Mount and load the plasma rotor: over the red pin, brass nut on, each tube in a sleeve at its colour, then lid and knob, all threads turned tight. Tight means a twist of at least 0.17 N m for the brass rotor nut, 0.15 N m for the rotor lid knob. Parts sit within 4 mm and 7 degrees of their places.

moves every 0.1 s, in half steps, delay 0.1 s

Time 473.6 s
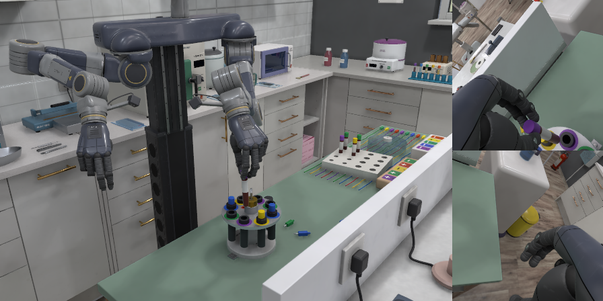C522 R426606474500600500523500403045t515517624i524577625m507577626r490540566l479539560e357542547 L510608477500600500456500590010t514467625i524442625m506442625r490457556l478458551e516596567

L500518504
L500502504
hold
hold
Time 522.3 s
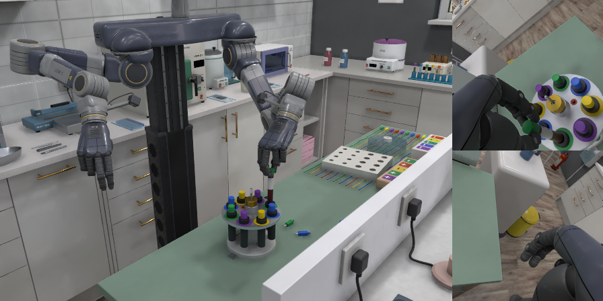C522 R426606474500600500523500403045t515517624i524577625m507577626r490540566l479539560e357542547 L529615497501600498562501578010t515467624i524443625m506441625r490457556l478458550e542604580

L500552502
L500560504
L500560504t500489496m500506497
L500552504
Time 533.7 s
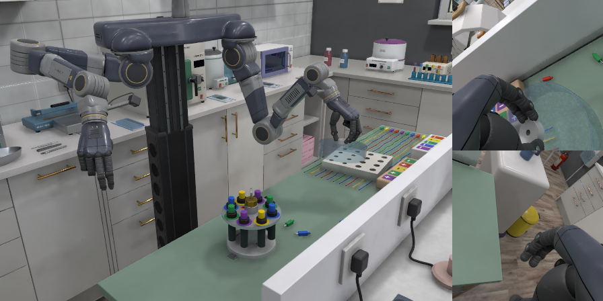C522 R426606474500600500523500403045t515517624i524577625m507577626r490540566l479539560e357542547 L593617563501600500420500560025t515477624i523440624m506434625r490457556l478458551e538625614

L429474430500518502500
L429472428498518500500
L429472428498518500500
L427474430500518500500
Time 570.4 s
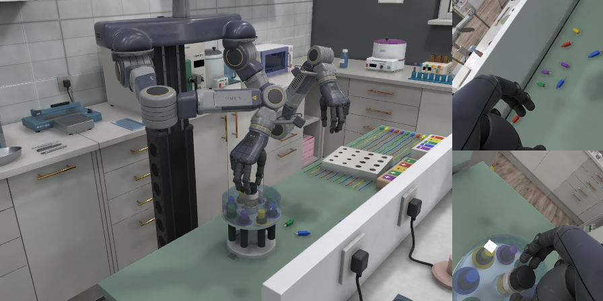C522 R515621490500600500437500422040t515519624i524574625m506574625r490540565l479539559e456568500 L583606564500600500472500596046t515484625i524423626m506423626r490460566l479461560e549620614

hold
R498498502500474500500e485470490
R498498500500446500500e465438480
R496498499500422500500e443444477
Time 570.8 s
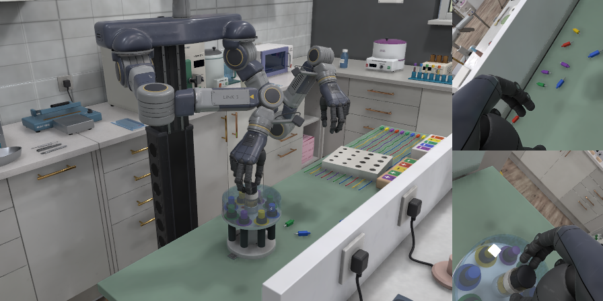C522 R516621490500600500454500411040t515519624i524574625m506574625r490541566l479539559e453562498 L583606564500600500472500596046t515484625i524423626m506423626r490460566l479461560e549620614

R496500500502406500500
R496500502502400500500
R496500500500398500500
R498498500500398498500e398492492
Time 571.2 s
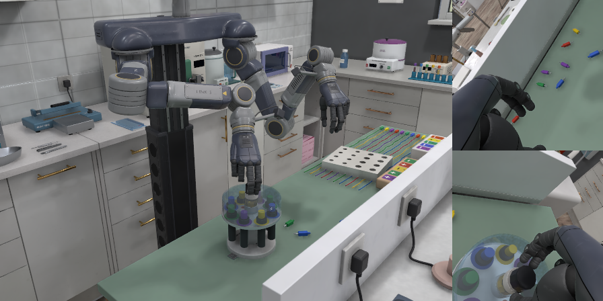C522 R515621490499600500528500404040t515519624i524574625m506574625r490541566l479539559e433557493 L583606565500600500472500596046t515484625i524423626m506423626r490460566l479461560e549620614

R498498502500400498500
R498498502500408498500e422492506 Le504500498
R498498500502418500500
R500498498502426500500
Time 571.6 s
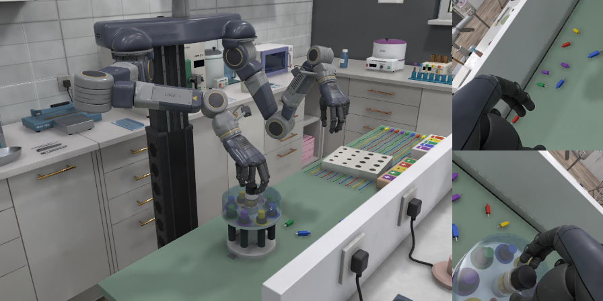C522 R515621491499600500584501446040t515519624i524574625m506574625r490541566l479539559e416555494 L583606564500600500472500596046t515484625i524423626m506423626r490460566l479461560e549620614

R502496498502430498500
R500496500500434498500
R498498502500432498500
R498500502500430500500e512538499
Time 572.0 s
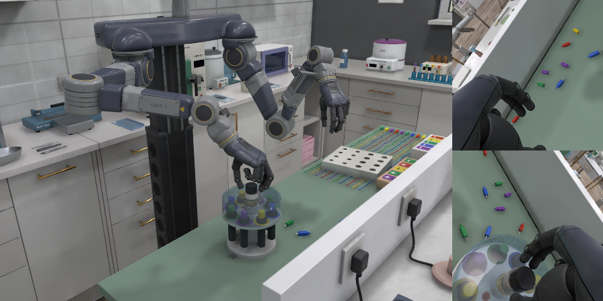C522 R515621490500600500600500495040t515519624i524574625m506574625r490541566l479539559e412560495 L583606564500600500472500596046t515484625i524423626m506423626r490460566l479461560e549620614

R498500502500426500500e528532497 Le502500498
R500498502500420500500
R500498502500408500500e568528496
R499500504500400500500
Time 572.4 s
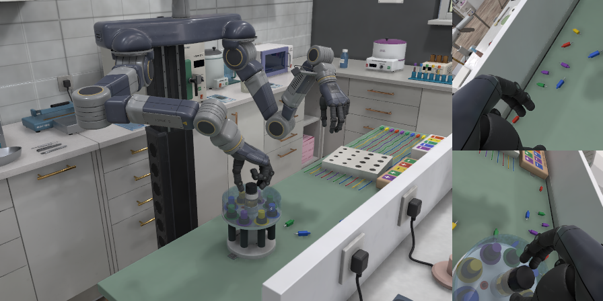C522 R515621490499600500584501554040t515519624i524574625m506574625r490541566l479539559e421567494 L583606564500600500472500596046t515484625i524423626m506423626r490460566l479461560e549620614

R500498504500396498500
R498500502500396500500e620486507
R498500502498396500500
R498496502498408500500t500504500i500495500m500496500
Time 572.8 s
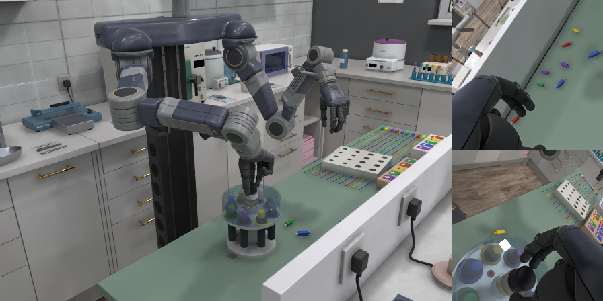C522 R515621490500600500520500598040t515519624i524574625m506574625r490541566l479539559e445566496 L583606564500600500472500596046t515484625i524423626m506423626r490460566l479461560e549620614

R498496502498430500500
R496498500498456500500t500504500i500495500m500496500
Rt500503500i500495500m500496500
R496498500498496502500t500503500i500496500m500496500
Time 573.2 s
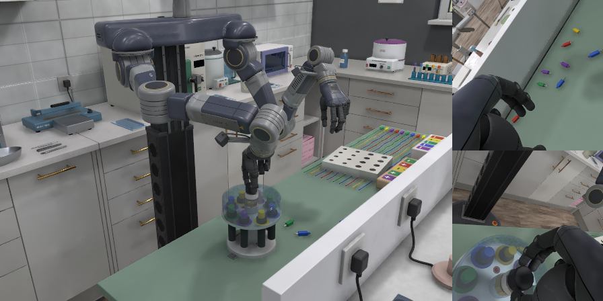C522 R515621491500600500485500599031t515523624i524568625m506569625r490541566l479539559e456564499 L583606565500600500472500596046t515484625i524423626m506423626r490460566l479461560e549620614

Rt500503500i500495500m500496500
R498500502500500500500t500504500i500498500m500496500
Rt500501500i499500500m500496500
Rt500505499i499496499m500498499
R496500502500512500500t502522493i498488496m500492496r500500498l500501498
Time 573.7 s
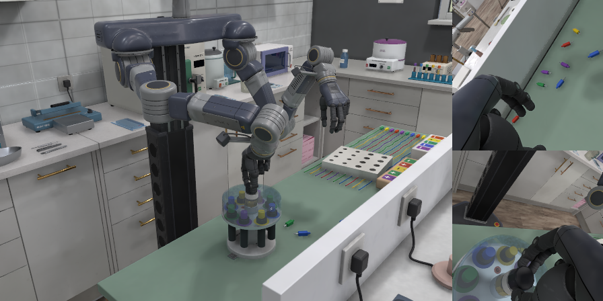C522 R515621490500600500484500599026t515524624i524566626m506565625r490541566l479539559e457564500 L583606565500600500472500596046t515484625i524423626m506423626r490460566l479461560e549620614

R496500500500536500500t504536485i498480493m499485492r500500497l501500497e466500486
R498500500498564500500t505541482i497479492m499482492l501500497
R496498502498586500500i497479492m499482492r500500497l501501497
R496498502500598498500i496479492r500500497l501500497e387518482
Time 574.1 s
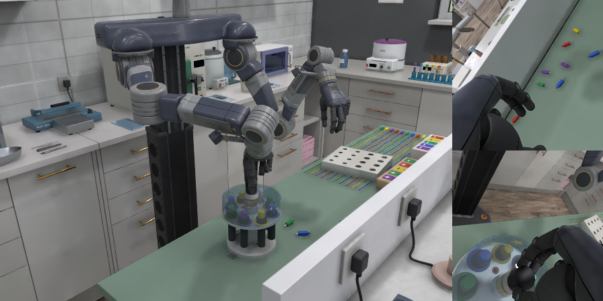C522 R515621490499600499520501598021t515527624i524563625m506564624r490540563l479539557e442566495 L583606564500600500472500596046t515484625i524423626m506423626r490460566l479461560e549620614

R498500502500602498500t505539481l500500498
R498500502500602500500m500482492r500500497l500500498e397504499
R498500502500600500500
R498498502500594500500e432462502
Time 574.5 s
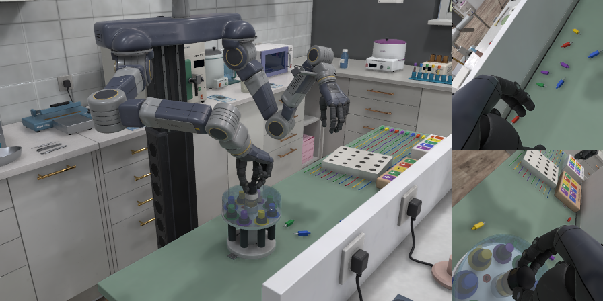C522 R515621490499600500583501556021t515528624i524564625m506564624r490540559l479540554e420567494 L583606564500600500472500596046t515484625i524423626m506423626r490460566l479461560e549620614

R498498502500582500500t505539482r500501498l500501498e454442502
R498500502500572500500
R498500502498568500500e498424502
R498500502498564500500r499501499l500501499e520410502 Le502500498
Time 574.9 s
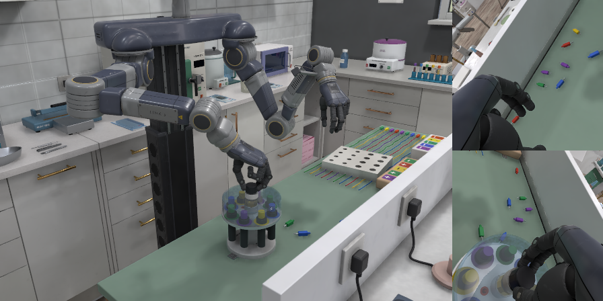C522 R515621490500600500600500498021t515528624i524564625m506564624r490541557l479541552e413553495 L583606564500600500472500596046t515484625i524423626m506423626r490460566l479461560e550620614

R498500502500558502500
R498500502500556502500
R498500502500562502500t506539482m499481491r500501499e540470501
R498500502498570502500
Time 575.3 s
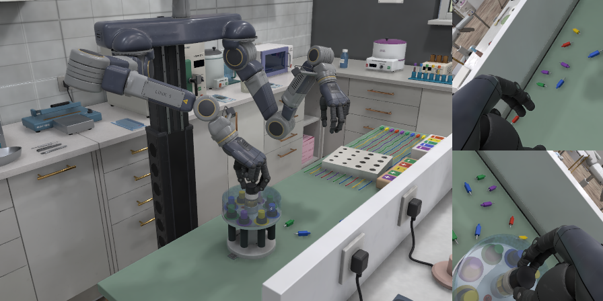C522 R515621490500600501589500454021t514528624i524564625m506565625r490542557l478541551e419541495 L583606564500600500472500596046t515484625i524423626m506423626r490460566l479461560e549620614

R498500502498576500500
R498500502500586500500e570512495
R500500502500598502500
R500500502499604504500e608514507
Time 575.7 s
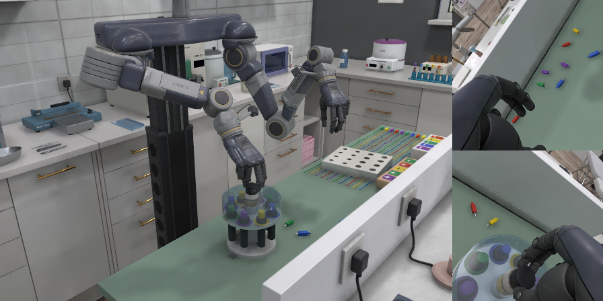C522 R515621490501600501546500411021t514528624i524564625m506564624r490543556l478541551e433543495 L583606564500600500472500596046t515484625i524423626m506423626r490460566l479461560e549620614

R500498502500604502500
R500498502500604502500e597530518
R498498502500602502500t505532487i498483494m500484493
R498498502500582502500t502513497i499493498m500494498e565524520
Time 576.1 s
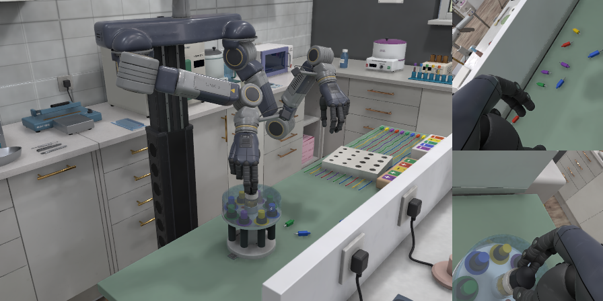C522 R515621490501600500470500405021t514528624i524564625m506564624r490543556l478541551e453548498 L583606564500600500472500596046t515484625i524423626m506423626r490460566l479461560e549620614

R498500502500558502500t500499500i500501500m500501500
R498498502500532502500t500498500i499502500m499502500
Rt500497500i499503500m500503500
R498500502t501497500i499504500m500503500
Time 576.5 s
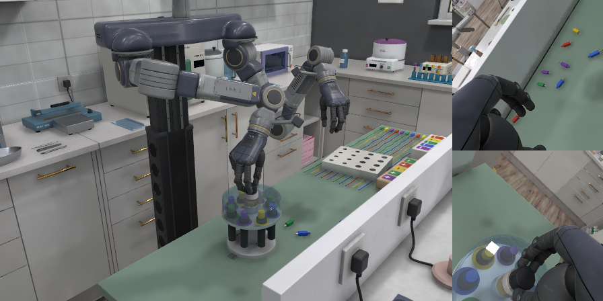C522 R515621490500600500437500422026t514525624i524566625m506567625r490543556l478541551e458550500 L583606565500600500472500596046t515484625i524423626m506423626r490460566l479461560e549620614

Rt501493500i500509500m500509500r500498503l501498502
Rt501495500m500507500r500498506l501498505
Ri500504500m500504500r500498506l500499504
Rr500500503l500499503
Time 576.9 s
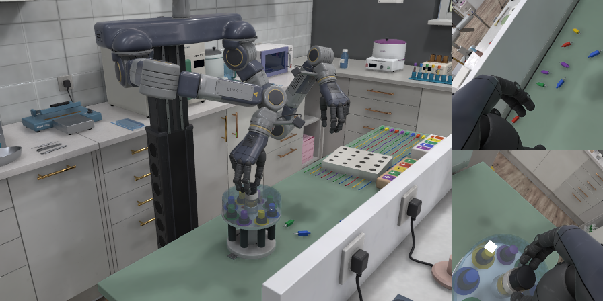C522 R515621490500600500437500422040t515519624i524574625m506575625r490540560l479539554e458550500 L583606565500600500472500596046t515484625i524423626m506423626r490460566l479461560e549620614

R496498500r500500502l500500502
Rr500500502
Rt500501500l500500502
Rr500500502
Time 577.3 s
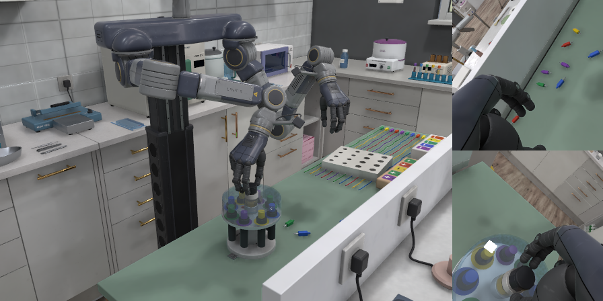C522 R515621490500600500437500422040t515519624i523574625m506574625r490540564l478539557e458550500 L583606565500600500472500596046t515484625i524423626m506423626r490460566l479461560e549620614

Rr500500502l500500502
Rr500500502e498512498
Rl501500502e498534496
Re493552495 Le500500502
Re492558497
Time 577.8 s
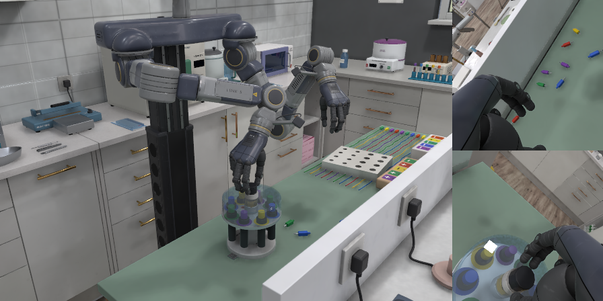C522 R515621490500600500437500422039t515520624i523574625m506574625r490540566l479539559e457557499 L583606565500600500472500596046t515484625i524423626m506423626r490460566l479461560e549620614

Re494560501
Re499554504
hold
hold
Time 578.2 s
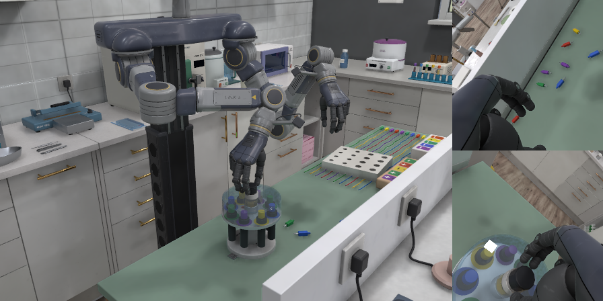C522 R515621490500600500437500422039t515520624i523574625m506574625r490540566l479539560e456567499 L583606564500600500472500596046t515484625i524423626m506423626r490460566l479461560e549620614

hold
R498498502500474500500e487474492
R498498502500446500500e466446482
R496498500500422500500e445448479
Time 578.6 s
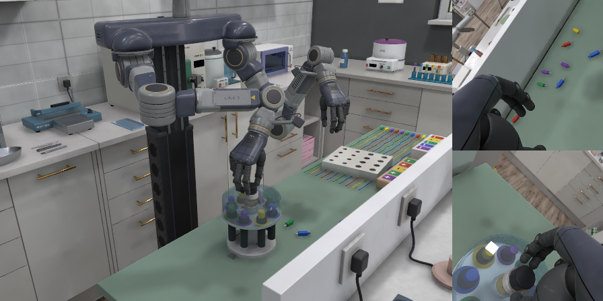C522 R515621490500600500449500414039t515520624i523574625m506574625r490540566l479539560e452561497 L583606565500600500472500596046t515484625i524423626m506423626r490460566l479461560e549620614

R496498500502406500500
R496500500502400500500
R498500500500398498500
R498498500500398498500e399490494
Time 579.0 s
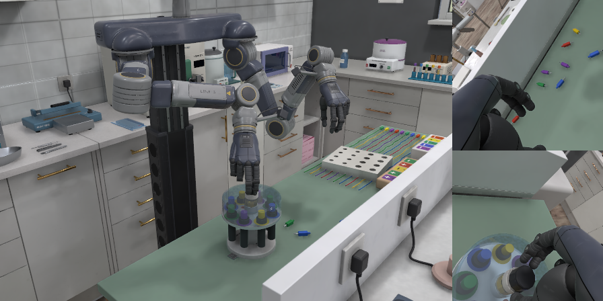C522 R515621490499600500518501402039t515520624i523574625m506574625r490540566l479539560e433557493 L583606565500600500472500596046t515484625i524423626m506423626r490460566l479461560e549620614

R498498502500400500500
R498498502500408500500e422494506
R500498500502418498500
R500498500502426498500
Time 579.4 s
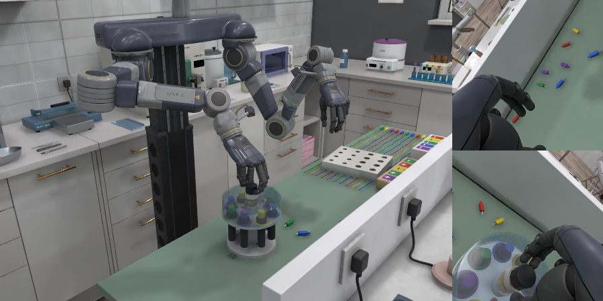C522 R515621491499600500580501440039t515520624i523574625m506574625r490540566l479539560e416555494 L583606564500600500472500596046t515484625i524423626m506423626r490460566l479461560e549620614

R500498500502430498500
R500496498500434498500
R500498500500434498500
R498500502500430500500e514534498
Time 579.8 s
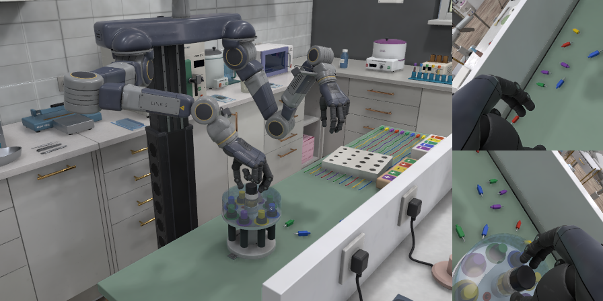C522 R515621490500600500599500488039t515520624i523574625m506574625r490540566l479539560e412560495 L583606564500600500472500596046t515484625i524423626m506423626r490460566l479461560e549620614

R498498502500426500500
R500498502500420500500
R500500504500408500500e568532496
R500498504500398500500
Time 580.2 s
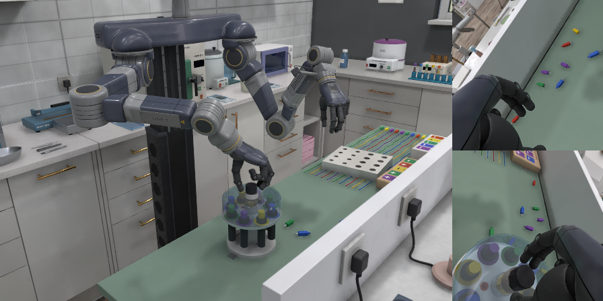C522 R515621490500600500589500545039t515520624i523574625m506574625r490540566l479539560e421567494 L583606564500600500472500596046t515484625i524423626m506423626r490460566l479461560e549620614

R500498502498396500500e605498501
R499500504498396500500
R498498502500396500500e623480519
R498496502500408500500t500504500i500495500m500496500
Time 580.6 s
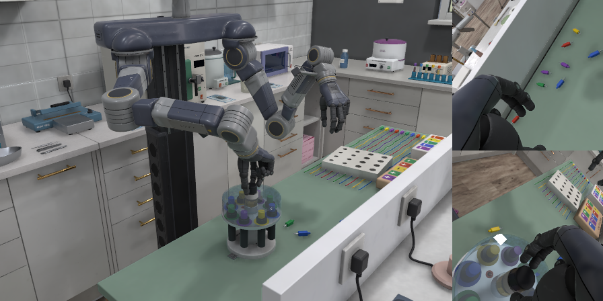C522 R515621490500600500530500595039t515520624i523574625m506574625r490540566l479539560e445566496 L583606564500600500472500596046t515484625i524423626m506423626r490460566l479461560e549620614

R498496502498432500500
R496498502498456500500i500495500m500496500
R496498500498480500500t500503500i500495500m500496500
Rt500498500i500495500m500496500
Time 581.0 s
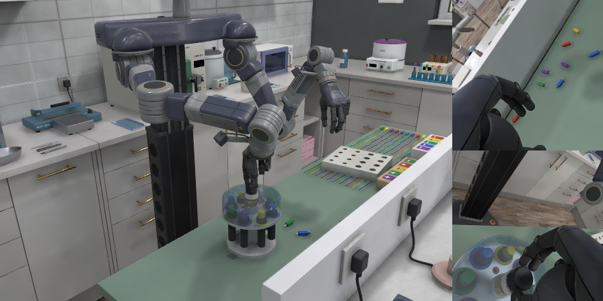C522 R515621491500600501485499599031t515523624i523569625m506570625r490540566l479539560e457564499 L583606565500600500472500596046t515484625i524423626m506423626r490460566l479461560e549620614

R496500500i500495500m500496500
Ri500500499m500496501
Ri500501499m500496500
Ri500501500m500496500
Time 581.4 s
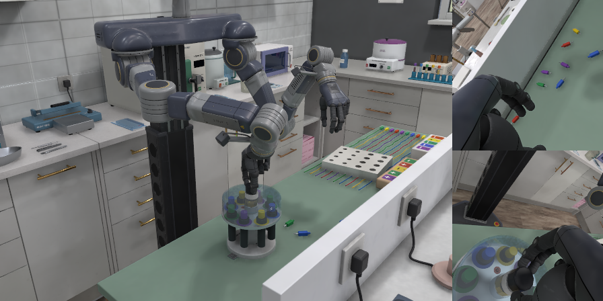C522 R515621491500600500484500599030t515521624i524567625m506565625r490540566l479539560e457564499 L583606565500600500472500596046t515484625i524423626m506423626r490460566l479461560e549620614

R498502500t500506500i500497500m500497499
Rt502523495i499489498m500490496r500500498l500500498
Rt504536487i498482494m499483492r500500497l500500497
Rt504537485i497481493m499481491l501500497
Rt503530489i497483495m499483493r500500497l501501497
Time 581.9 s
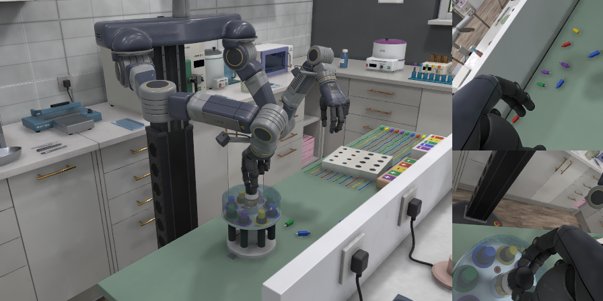C522 R515621490500600500484500599022t515527624i524564625m506564625r490540564l479539558e457564499 L583606565500600500472500596046t515484625i524423626m506423626r490460566l479461560e549620614

R496498502500502500500t502527490i497484495r500500497
R498498502500524500500m500484494l500500498
R498500500500550500500t502528490r500500497l500500498e453504482
R496500500498576500500t503531488i498484494m500484493l500500498
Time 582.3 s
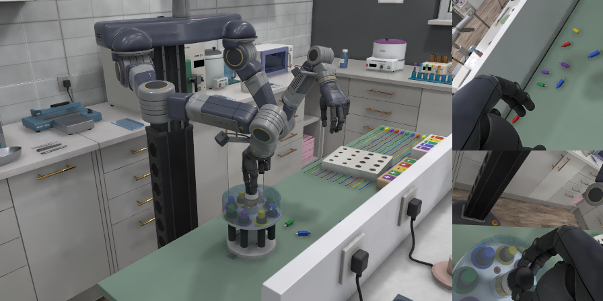C522 R515621491500600500498500600022t516526624i523564625m505563625r490540561l479540555e451565497 L583606565500600500472500596046t515484625i524423626m506423626r490460566l479461560e549620614

R496500500498594500500t503535486i498482493m500482492r500501497l500501498
R496500500500602500500t504538483i497480492m500480490l500501498e389516485
R496500500500602500500t504540482i497480492r500501498
R496500500500602498500m498479490l500501498e401496500
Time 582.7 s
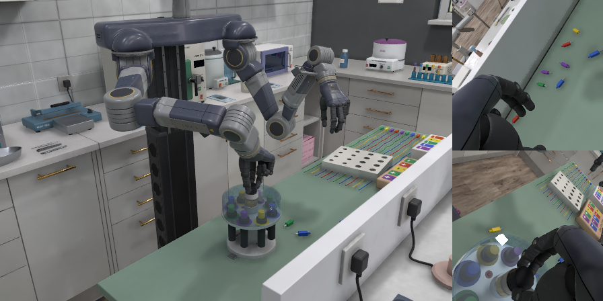C522 R516621490499600500563501577022t515526624i524563625m508563625r490541558l479541552e428568494 L583606564500600500472500596046t515484625i524423626m506423626r490460566l479461560e549620614

R494500503500600498500t504540481r499501499
R496500502500588500500e440456503
R496500502500576500500e470432500
R496500502498570500500t506539482r500502499
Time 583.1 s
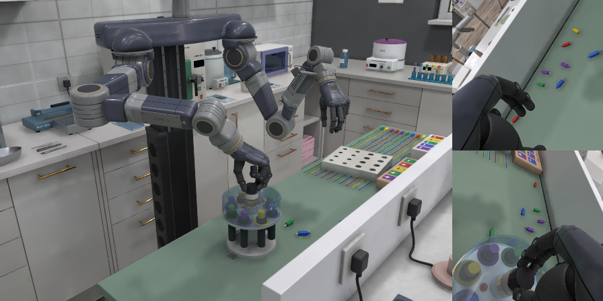C522 R515621490500600500598500517021t514527624i524563625m505563625r490542557l478542551e413558494 L583606564500600500472500596046t515484625i524423626m506423626r490460566l479461560e549620614

R498500502498564502500e510418503
R498500502500560502500
R497500504500558500500
R497500504500560500500e532460502
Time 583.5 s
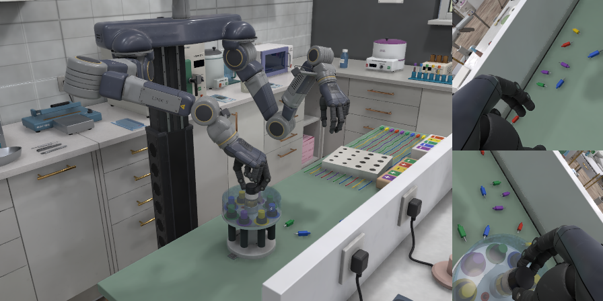C522 R515621490500600500595500469021t515527624i524563625m505563625r490543556l478542551e416543495 L583606564500600500472500596046t515484625i524423626m506423626r490460566l479461560e550620614

R499500504500566502500
R499500504500572502500
R499500504498580500500e564506496
R499500504498590500500
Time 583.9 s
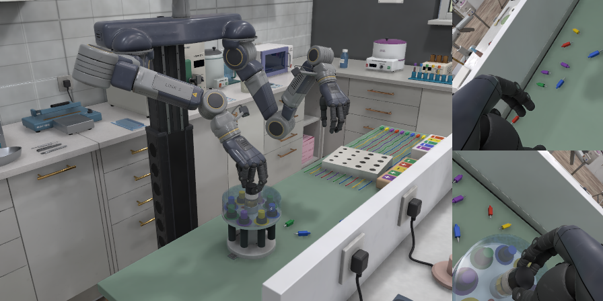C522 R515621490500600501567500426021t515527624i524563625m505563625r490543556l478542551e426541495 L583606564500600500472500596046t515484625i524423626m506423626r490460566l479461560e549620614

R500500504500600502500e599514504
R500500504500604502500
R500500504500604502500e599522516
R500500504500604500500
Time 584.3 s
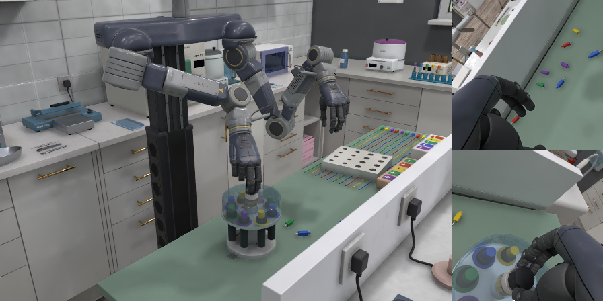C522 R515621490501600500498500400021t515527624i524563625m505563625r490543556l478542551e447544497 L583606564500600500472500596046t515484625i524423626m506423626r490460566l479461560e549620614

R500500504500592502500t502523492i498488496m500488495
R500500504502570502500t500502500i500499500m500499500e555526517
R500500504502544500500t500499500i500501500m500501500
R500500504500518500500t501498500i500503500m500502500
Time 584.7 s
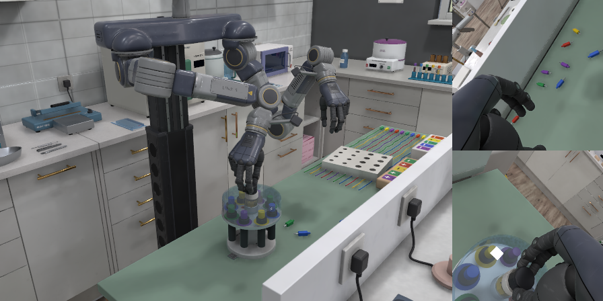C522 R515621490500600500441500420024t514525624i524564625m505564626r490543556l478542551e458550500 L583606564500600500472500596046t515484625i524423626m506423626r490460566l479461560e549620614

Rt501497500i500504500m500503500
Rt501494500i500507500m500507500r500499502l500499501
Ri500508500m501509500r500498503l500499503
Rt500497500i500505500r500498506l500498506
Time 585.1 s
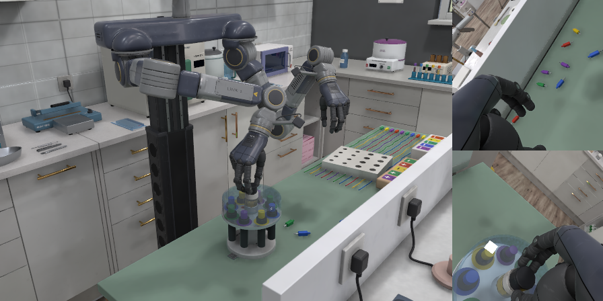C522 R515621490500600500437500422034t515521624i524570625m505570626r490543557l478541551e459550500 L583606565500600500472500596046t515484625i524423626m506423626r490460566l479461560e549620614

Rm501503500r500499504l501499505
Rl500500502e496522497
Rt500501500i499500500r500500502l500500502e495546495
Rm500499500l500500502e494558497 Le502498500
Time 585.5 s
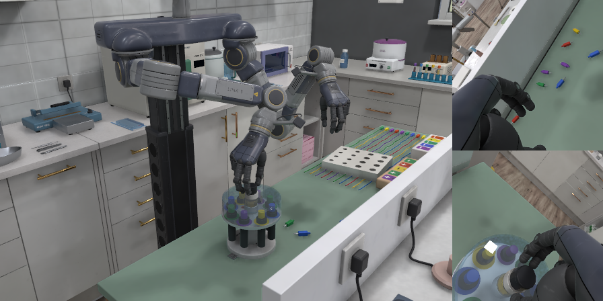C522 R515621491500600500437500422040t515519624i524573625m506575626r490541562l478540556e458555499 L583606565500600500472500596046t515484625i524423626m506423626r490460566l479461560e549620614

Rr500500502e494560499
Rr500500502l501500502e496558502
R498500500500502500500r500500502e499544504
Re502522504
